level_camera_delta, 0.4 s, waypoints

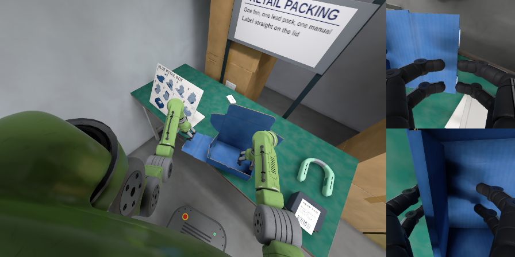R 313 762 295, 6 100 -3, -89 7 45, 76, tips 19 -46 147, 18 46 146, -18 46 146, -18 -46 146. L -37 751 470, 20 97 -10, -87 23 44, 15, tips 18 16 131, 18 -15 131, -18 -15 130, -18 15 130. Base. Camera 794, 0 81 58, 100 0 0

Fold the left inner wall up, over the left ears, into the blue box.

R493514509500498500499t500500500i500500500m500500500r500500500 L499533500500498500501t500499499i500500500m500500500r500500500
